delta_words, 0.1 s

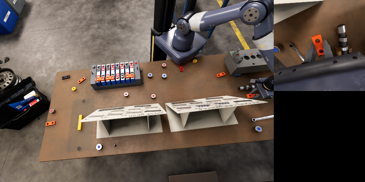R 656 818 349, 1 100 0, -4 0 100, 23. Base. Camera 1756, -6 90 44, 100 7 0

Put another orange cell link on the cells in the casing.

R left 20 up 48 away 5 tipaway 0 close 23 B500500500
